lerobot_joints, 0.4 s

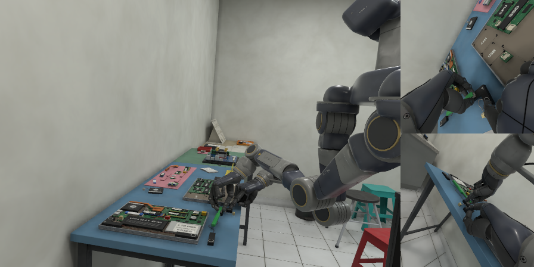R joints 88 -2 -33 101 59 -99 -85, 368 -293 -8, 30 25 -92, 70 60 39, 0, tips 33 78 95, 29 111 121, 5 40 64, -10 37 59, -22 37 54. L joints -65 54 7 41 -47 -90 53, 441 -205 26, 0 32 -95, -100 -2 -1, 6, tips 16 -35 124, 26 -55 125, 6 -58 125, -10 -43 56, -22 -42 51. Torso joints 602. Base. Camera 362 763 404, 18 -98 -11, -98 -18 7
{"right_j1.pos": 87.9, "right_j2.pos": -2.4, "right_j3.pos": -33.2, "right_j4.pos": 101.0, "right_j5.pos": 59.3, "right_j6.pos": -98.8, "right_j7.pos": -84.9, "right_grip.pos": 0, "right_thumb_x.pos": 33.1, "right_thumb_y.pos": 77.5, "right_thumb_z.pos": 94.8, "right_index_x.pos": 29.1, "right_index_y.pos": 111.0, "right_index_z.pos": 121.4, "right_middle_x.pos": 5.4, "right_middle_y.pos": 40.2, "right_middle_z.pos": 64.0, "right_ring_x.pos": -10.1, "right_ring_y.pos": 37.3, "right_ring_z.pos": 58.9, "right_little_x.pos": -22.1, "right_little_y.pos": 37.5, "right_little_z.pos": 54.4, "left_j1.pos": -64.8, "left_j2.pos": 54.3, "left_j3.pos": 7.1, "left_j4.pos": 40.9, "left_j5.pos": -46.9, "left_j6.pos": -89.8, "left_j7.pos": 53.4, "left_grip.pos": 7, "left_thumb_x.pos": 15.9, "left_thumb_y.pos": -34.7, "left_thumb_z.pos": 124.3, "left_index_x.pos": 25.6, "left_index_y.pos": -54.7, "left_index_z.pos": 125.0, "left_middle_x.pos": 6.1, "left_middle_y.pos": -57.6, "left_middle_z.pos": 125.0, "left_ring_x.pos": -10.1, "left_ring_y.pos": -43.1, "left_ring_z.pos": 55.9, "left_little_x.pos": -22.1, "left_little_y.pos": -42.1, "left_little_z.pos": 50.7, "t1.pos": 601.7, "forward.pos": 0.0, "left.pos": 0.0, "turn_left.pos": 0.0}

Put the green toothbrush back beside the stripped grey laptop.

{"right_j1.pos": 87.6, "right_j2.pos": -2.4, "right_j3.pos": -33.5, "right_j4.pos": 101.1, "right_j5.pos": 58.1, "right_j6.pos": -98.5, "right_j7.pos": -84.8, "right_grip.pos": 0, "right_thumb_x.pos": 33.0, "right_thumb_y.pos": 77.7, "right_thumb_z.pos": 94.7, "right_index_x.pos": 29.2, "right_index_y.pos": 102.2, "right_index_z.pos": 124.2, "right_middle_x.pos": 5.4, "right_middle_y.pos": 40.2, "right_middle_z.pos": 63.9, "right_ring_x.pos": -10.4, "right_ring_y.pos": 37.9, "right_ring_z.pos": 59.5, "right_little_x.pos": -21.6, "right_little_y.pos": 37.9, "right_little_z.pos": 54.2, "left_j1.pos": -64.3, "left_j2.pos": 51.6, "left_j3.pos": 6.9, "left_j4.pos": 50.3, "left_j5.pos": -46.7, "left_j6.pos": -94.4, "left_j7.pos": 47.9, "left_grip.pos": 0, "left_thumb_x.pos": 21.6, "left_thumb_y.pos": -68.5, "left_thumb_z.pos": 108.2, "left_index_x.pos": 19.4, "left_index_y.pos": -36.5, "left_index_z.pos": 116.2, "left_middle_x.pos": 5.1, "left_middle_y.pos": -44.9, "left_middle_z.pos": 118.6, "left_ring_x.pos": -10.2, "left_ring_y.pos": -43.3, "left_ring_z.pos": 55.8, "left_little_x.pos": -21.5, "left_little_y.pos": -41.7, "left_little_z.pos": 51.0, "t1.pos": 601.4, "forward.pos": 0.0, "left.pos": 0.1, "turn_left.pos": 0.0}
